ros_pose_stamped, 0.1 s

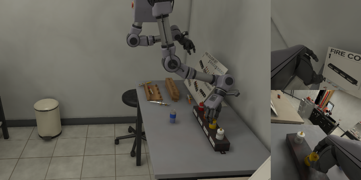R 323 -427 89, 2 -9 -100, -85 -53 3, 23, tips 15 28 124, 22 67 126, 5 64 125, -12 43 55, -28 40 51. L 388 299 252, 36 -30 -88, -64 -77 0, 28, tips 15 -17 125, 23 -76 126, 5 -43 74, -11 -40 66, -27 -38 59. Base. Camera -200 -1620 826, 8 91 -42, 100 -8 1
right_pose: {position: {x: 0.3229, y: -0.4268, z: 0.0890}, orientation: {x: 0.875, y: -0.483, z: 0.030, w: 0.035}}
right_gripper: {position: 0.0226}
right_thumb: {thumb_x: 0.0146, thumb_y: 0.0282, thumb_z: 0.1238}
right_index: {index_x: 0.0223, index_y: 0.0673, index_z: 0.1256}
right_middle: {middle_x: 0.0050, middle_y: 0.0643, middle_z: 0.1253}
right_ring: {ring_x: -0.0118, ring_y: 0.0428, ring_z: 0.0554}
right_little: {little_x: -0.0278, little_y: 0.0403, little_z: 0.0506}
left_pose: {position: {x: 0.3880, y: 0.2992, z: 0.2524}, orientation: {x: 0.911, y: -0.332, z: 0.228, w: 0.083}}
left_gripper: {position: 0.0280}
left_thumb: {thumb_x: 0.0153, thumb_y: -0.0167, thumb_z: 0.1246}
left_index: {index_x: 0.0231, index_y: -0.0759, index_z: 0.1260}
left_middle: {middle_x: 0.0050, middle_y: -0.0434, middle_z: 0.0740}
left_ring: {ring_x: -0.0113, ring_y: -0.0402, ring_z: 0.0659}
left_little: {little_x: -0.0271, little_y: -0.0378, little_z: 0.0591}
base: {forward: 0.0000, left: 0.0000, turn_left: 0.000}

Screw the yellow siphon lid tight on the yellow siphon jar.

right_pose: {position: {x: 0.3251, y: -0.4224, z: 0.0860}, orientation: {x: 0.834, y: -0.550, z: 0.023, w: 0.034}}
right_gripper: {position: 0.0081}
right_thumb: {thumb_x: 0.0199, thumb_y: 0.0593, thumb_z: 0.1110}
right_index: {index_x: 0.0203, index_y: 0.0481, index_z: 0.1195}
right_middle: {middle_x: 0.0050, middle_y: 0.0483, middle_z: 0.1183}
right_ring: {ring_x: -0.0116, ring_y: 0.0420, ring_z: 0.0559}
right_little: {little_x: -0.0274, little_y: 0.0395, little_z: 0.0511}
left_pose: {position: {x: 0.3881, y: 0.3005, z: 0.2528}, orientation: {x: 0.912, y: -0.332, z: 0.228, w: 0.083}}
left_gripper: {position: 0.0278}
left_thumb: {thumb_x: 0.0152, thumb_y: -0.0168, thumb_z: 0.1246}
left_index: {index_x: 0.0233, index_y: -0.0763, index_z: 0.1260}
left_middle: {middle_x: 0.0050, middle_y: -0.0432, middle_z: 0.0734}
left_ring: {ring_x: -0.0114, ring_y: -0.0406, ring_z: 0.0658}
left_little: {little_x: -0.0271, little_y: -0.0378, little_z: 0.0592}
base: {forward: 0.0000, left: 0.0002, turn_left: 0.000}
